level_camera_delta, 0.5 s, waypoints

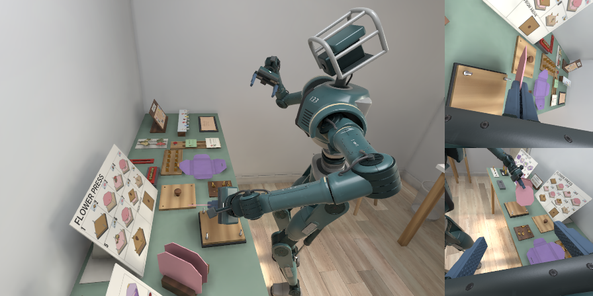R 218 323 1147, -30 47 -83, -92 -39 11, 110. L -10 575 589, -54 60 59, -4 -72 69, 1. Base. Camera 754, 2 51 86, 100 -5 0

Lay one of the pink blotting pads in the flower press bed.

R500500500 L552536508525493501499 B500500500
